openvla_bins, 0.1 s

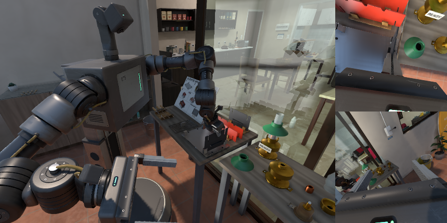R 8 155 302, 99 10 9, 1 63 -78, 110. L 287 127 877, 44 67 59, 47 39 -79, 3. Base. Camera 634, -4 -89 -45

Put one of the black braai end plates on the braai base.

128 128 128 128 128 128 255 128 129 128 128 128 128 0 128 128 128
